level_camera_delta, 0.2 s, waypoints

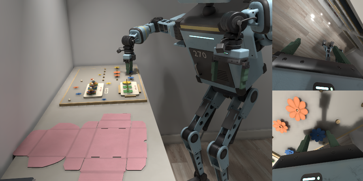R -57 452 1721, 0 100 0, 32 0 95, 57. L 324 277 866, 0 100 0, -55 0 83, 110. Base. Camera 491, -1 33 94, 100 2 0

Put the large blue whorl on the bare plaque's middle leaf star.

R500500500500500500491 B500500500
